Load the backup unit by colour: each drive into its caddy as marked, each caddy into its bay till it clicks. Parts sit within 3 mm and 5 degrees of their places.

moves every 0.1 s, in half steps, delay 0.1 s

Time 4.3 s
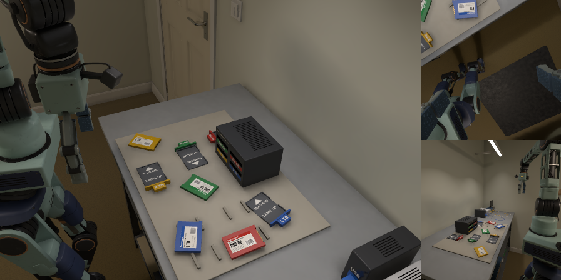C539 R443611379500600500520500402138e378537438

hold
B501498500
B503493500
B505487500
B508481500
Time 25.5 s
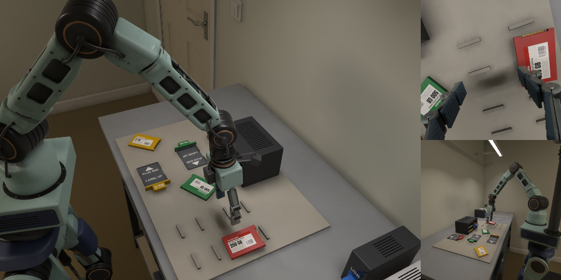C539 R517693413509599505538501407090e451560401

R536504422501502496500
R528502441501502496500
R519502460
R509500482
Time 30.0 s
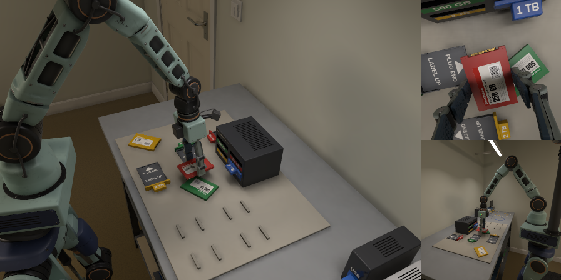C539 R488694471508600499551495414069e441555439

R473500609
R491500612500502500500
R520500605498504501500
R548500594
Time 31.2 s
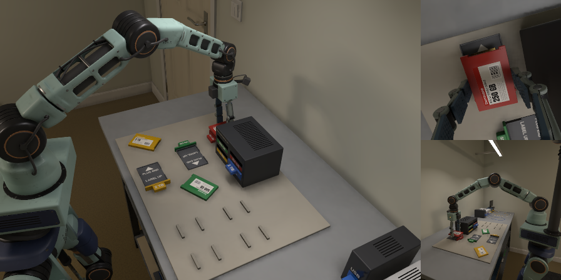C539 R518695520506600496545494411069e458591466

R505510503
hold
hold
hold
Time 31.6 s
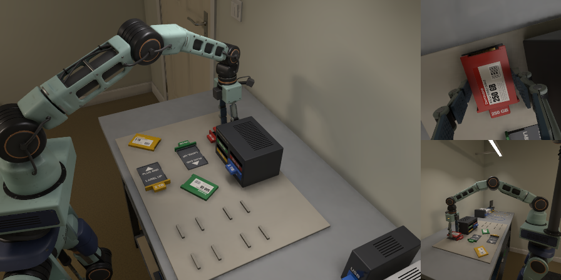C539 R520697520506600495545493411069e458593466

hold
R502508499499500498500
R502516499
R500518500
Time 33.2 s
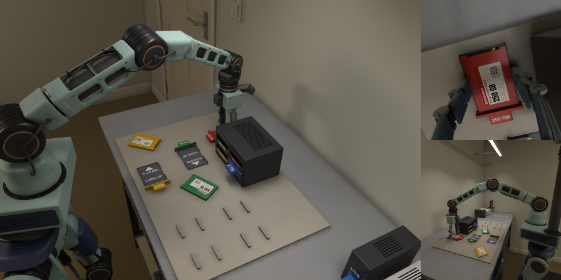C539 R518703520501600500545499411069e461596464

R500500500
R500500500500500500510
hold
hold
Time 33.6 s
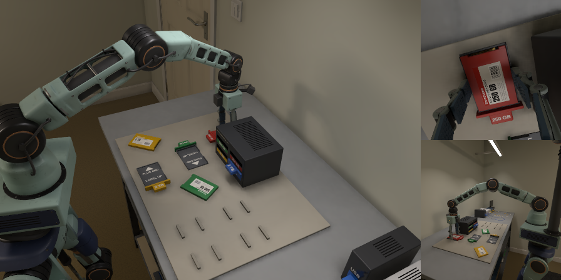C539 R518703520501600500545499411078e461596464

hold
hold
hold
R499488498
R497476497
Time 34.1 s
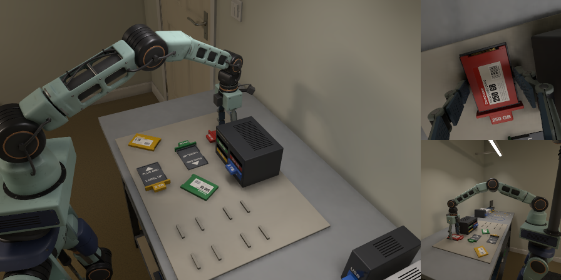C539 R518702520501600500546499411079e461595464

R487472492e495470485
R471478486500500500476
R453484477
R440490471499500503500
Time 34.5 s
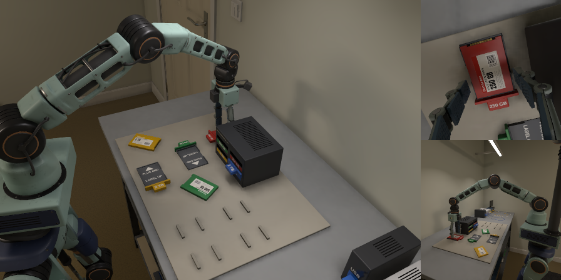C539 R512697517501600500545500411067e458585460

R442498470
R455504476
R473506488501500502500
R491504497
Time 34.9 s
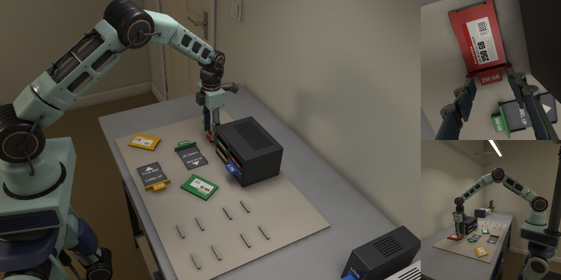C539 R502697512501600500545500411055e454577457

hold
R500502500
hold
hold
R500510500
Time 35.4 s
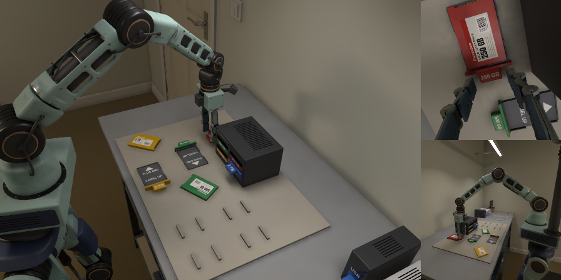C539 R502698512500600500545500411055e455577457

R500520500
R500522500
R500518500500500500494
R499514498
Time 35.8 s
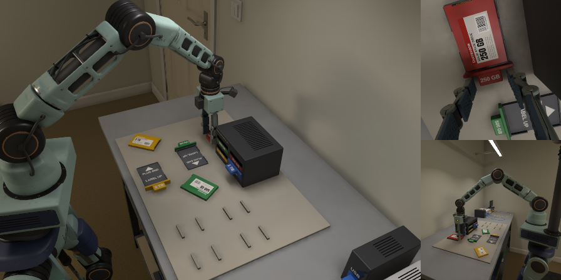C539 R502701512500600500545500411055e456580458

R500508500
hold
R500500500
R500500500500500500481
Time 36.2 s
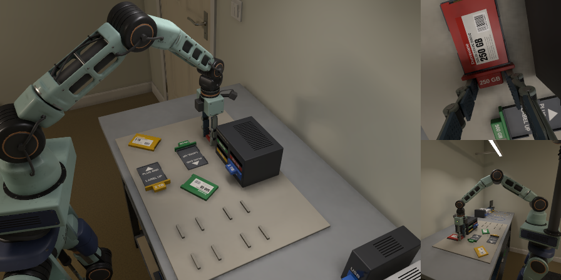C539 R502703512500600500545500411049e456580459

hold
hold
hold
hold
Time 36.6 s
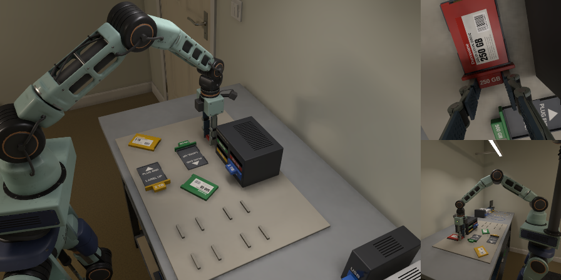C539 R502703512500600500545500411039e456580459

hold
hold
hold
R499482498
R492464496
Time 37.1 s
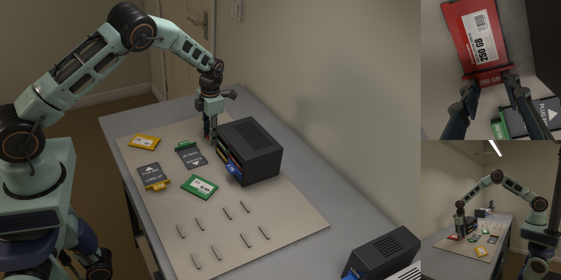C539 R502702512500600500545500411039e455580458

R468456485
R438462469
R413472458
R398482450500498500500
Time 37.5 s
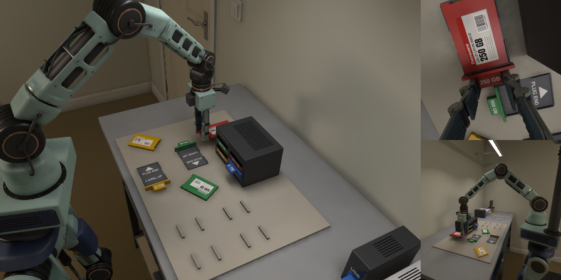C539 R490694506500600501545500411039e448567453

R397488440
R404488429
R431486415499498503500
R459486397
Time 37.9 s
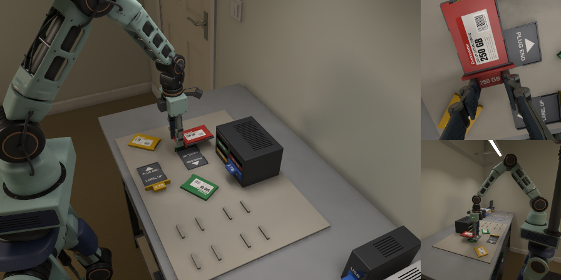C539 R470691490501600501547500412039e436553444

R496486388
R525486387499498503500
R545486389
R552486391
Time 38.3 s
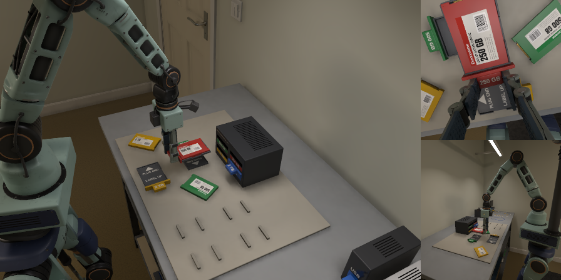C539 R474688466499600501548501412039e433548430

R555484395499498498500
R557480402
R559476433500498500500
R556476466498498501500
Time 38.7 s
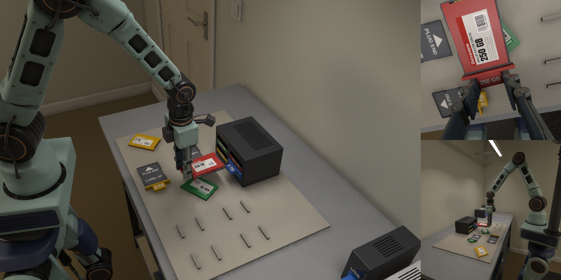C539 R486684446499600502549502413039e434547420

R542486493
R523494505e511506494
R510498505e506502494
Re501500497
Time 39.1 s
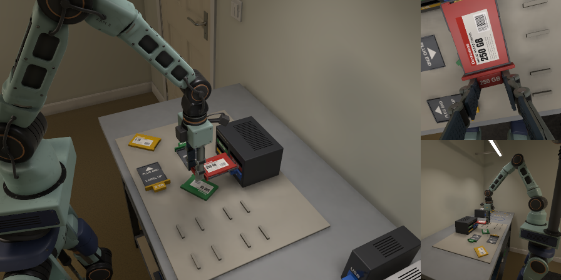C539 R492682445499600501550501413039e437549419

hold
hold
R505500503
R510500505
R513500507
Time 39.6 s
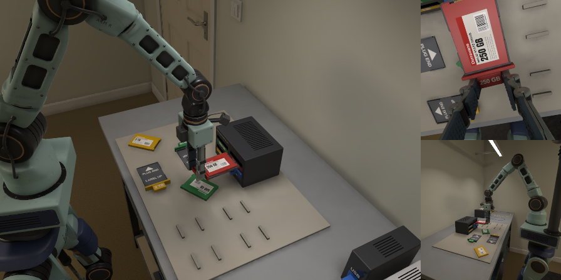C539 R493682446499600501549501413039e438549419

R512500505
R509502501
R506504498
R506504498
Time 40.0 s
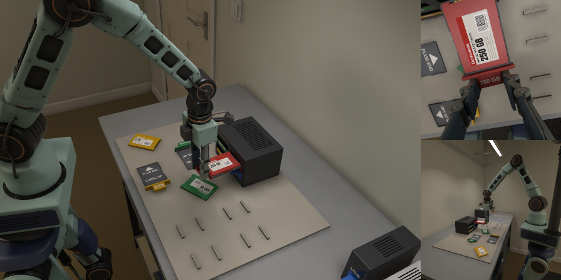C539 R495682446499600501549501413039e440550419

R505500503502502499500
R509498508500504500500
R510500512499506498500
R509500510
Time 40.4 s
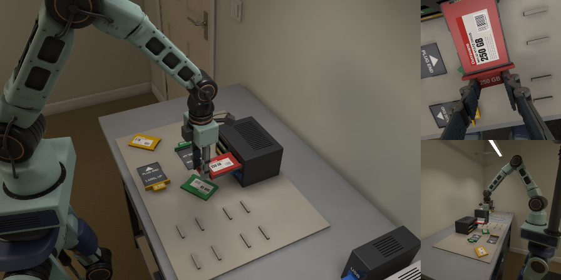C539 R496682447499600501548501412039e440551420

R503500501500502500500
hold
hold
R512500511500504500500
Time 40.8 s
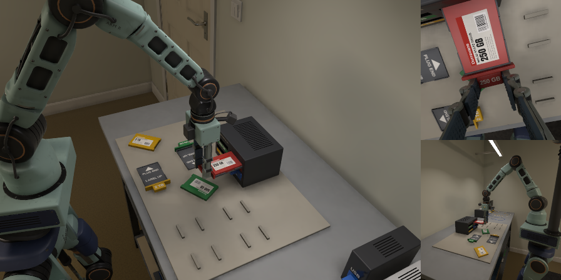C539 R497682448499600501547501412039e441551420

R528500523497506499500
R545500530
R556498531500502500500
R560500529
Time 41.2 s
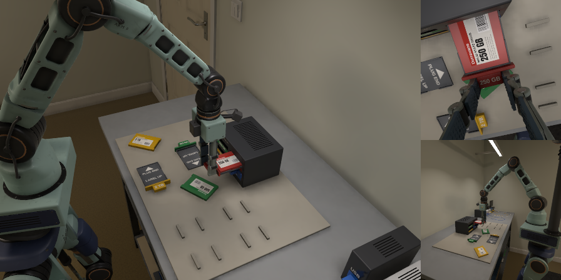C539 R504682453499600499545500411039e447555424

R557500528
R547500523
R537500518501500497500
R528500514
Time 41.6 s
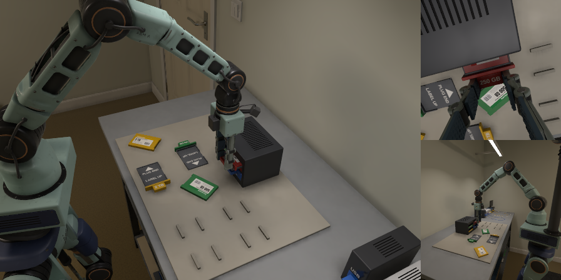C539 R516682459499600500544500410039e453561427

R523500512
R515500508
R518498509
hold
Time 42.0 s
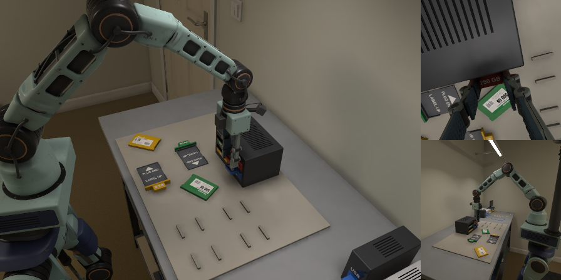C539 R518682460498600500544500410039e455563427

hold
hold
R508498504
R500500500501500497512
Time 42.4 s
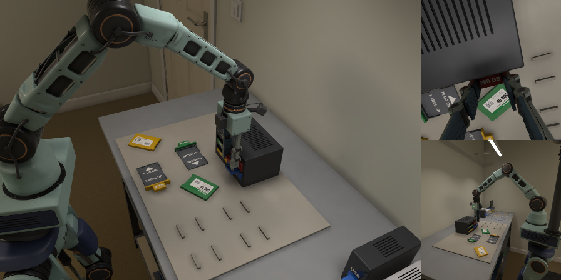C539 R518682460498600500545500410039e455563427

R498500501
hold
hold
hold
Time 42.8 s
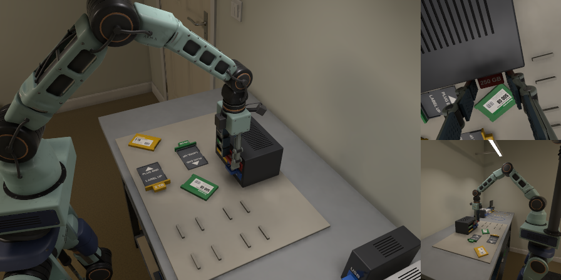C539 R518682460499600500545500410051e454563427

hold
R478490490500502500504
R450484482500506500539
R420488485500524500500
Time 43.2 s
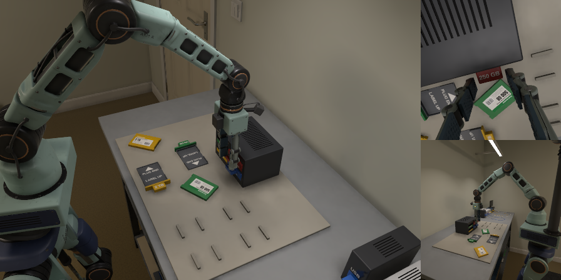C539 R513681458499600500543500410062e450559426

R398500494500544500500
R390512518500552500500
R390520537498552501500
R398524557499542503500
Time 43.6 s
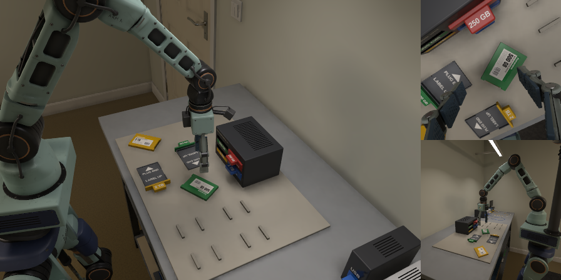C539 R490683461500600500508500400090e437550430

R407524571501530502500
R415522577501522502500
R417520583501518502500
R418522587501514502500
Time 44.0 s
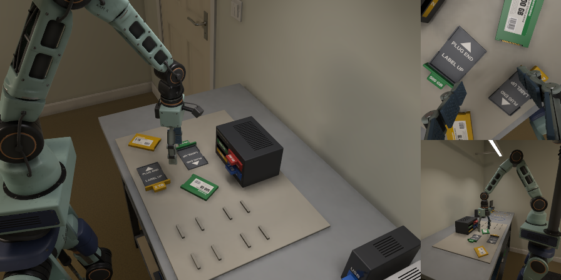C539 R470688477500600500489500401090e430549440

R419524588500514500500
R419522584500514500500
R421520583501514502500
R430518577501512502500
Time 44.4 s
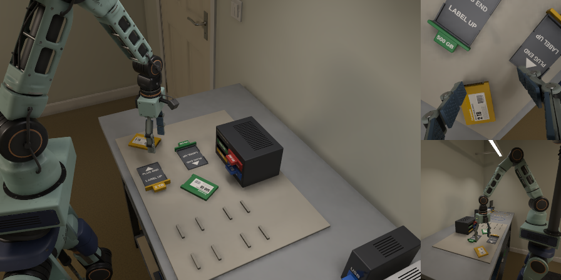C539 R452693496500600499478499402090e424551453

R439518565503510501500
R454512548503508501500
R470508532502506499500
R486504515
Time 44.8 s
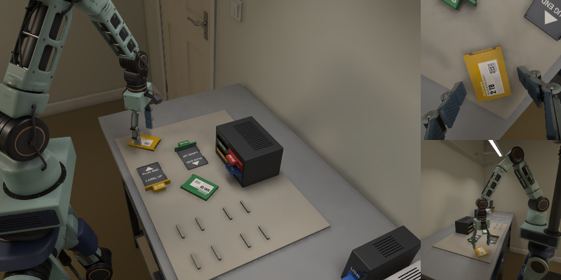C539 R442695507500600500472500404090e420554461

hold
hold
hold
R506510498
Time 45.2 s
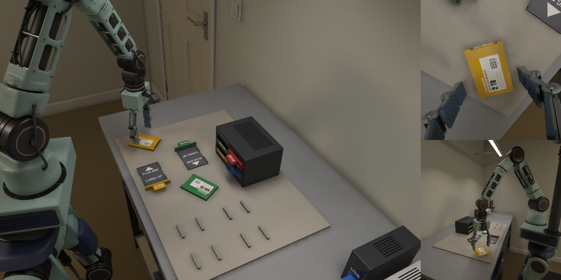C539 R441696508500600500472500404090e420554461

R511522496
R511530496
R506530498500500500492
R502524499
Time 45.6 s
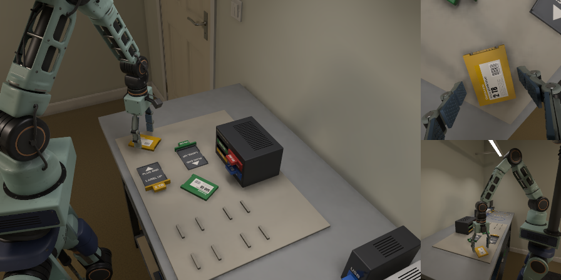C539 R443702507500600500472500404090e423557464

R502514499
hold
R500502500
R498500501500500500478
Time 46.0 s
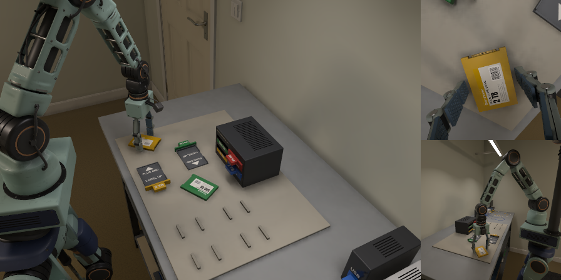C539 R443703507500600500472500404082e423558465

hold
hold
hold
hold
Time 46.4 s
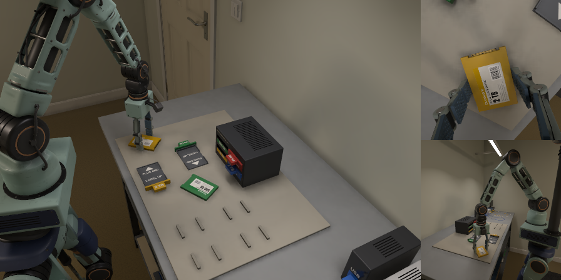C539 R443703507500600500472500404069e423558465

hold
hold
hold
R502482499
R501466497500496500500
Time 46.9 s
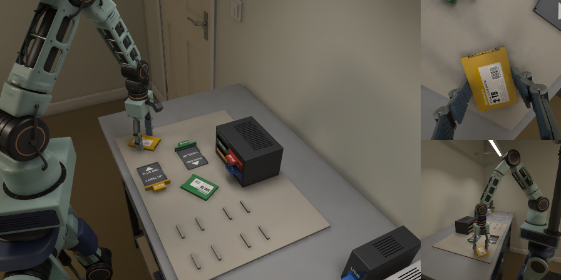C539 R443702507500600500472500404069e423558465

R503460484501476502500
R507464470499454503500
R512478458499436503500
R512492452501424502500e535490451
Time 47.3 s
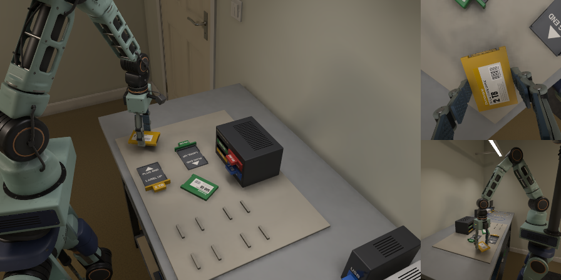C539 R445695502499600500503500400069e424553456

R514500450501418504500e539494450
R514498450501416504500e534496454
R512498450501418504500
R514498450501418504500
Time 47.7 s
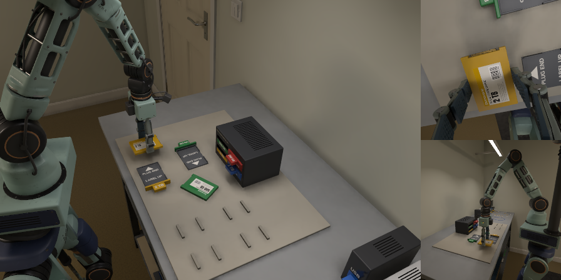C539 R448694490497600500561502421069e432551445

R514498450501418504500
R514498452503420503500
R514500450505418503500
R514500450505418503500
